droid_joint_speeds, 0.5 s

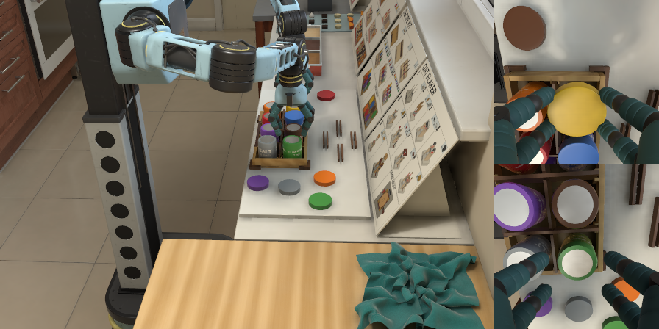R joints 92 37 -106 111 86 -76 77, 416 -104 875, 0 0 -100, 100 -4 0, 51, tips 18 -34 131, 19 34 131, -19 34 131, -19 -34 131. L joints 91 40 -106 112 -96 76 72, 415 121 869, 0 0 -100, 100 0 0, 40, tips 19 29 130, 19 -28 131, -19 -28 131, -19 29 131. Torso joints 686. Base. Camera 480 -1524 1673, -11 84 -54, 99 10 -5

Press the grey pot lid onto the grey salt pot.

[-0.08, 0.59, -0.15, 0.08, -0.17, 0.17, -0.40, 0.54, 0.000, 0.000, 0.000, 0.000, 0.000, 0.000, 0.000, 0.000, 0.000, 0.000, 0.000, 0.000, 0.00, -0.07, -0.02, -0.04, 0.00, -0.02, 0.03, 0.77, 0.000, 0.000, 0.000, 0.000, 0.000, 0.000, 0.000, 0.000, 0.000, 0.000, 0.000, 0.000, 0.003, 0.000, 0.000, 0.000]
